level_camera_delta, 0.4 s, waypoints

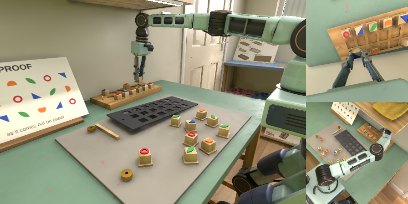R -79 214 964, -12 99 8, -61 -1 -79, 25. Base. Camera 301, 0 36 93, 100 0 0

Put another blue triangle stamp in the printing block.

R494516529502502501489 B500500500
